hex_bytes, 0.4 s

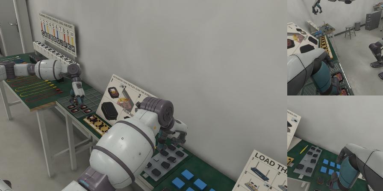R 152 591 654, -1 100 1, 84 1 55, 22, tips 24 29 133, 25 87 135, 8 55 93. L -407 824 1263, -19 97 -18, -70 -1 71, 23, tips 24 -28 134, 25 -88 136, 9 -54 93. Base. Camera 868, 4 49 87, 100 -8 0

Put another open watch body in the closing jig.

800800800800800800D098008008008008008008008008008378868C58027FA7EFCC7800800800800800800800800800800800800
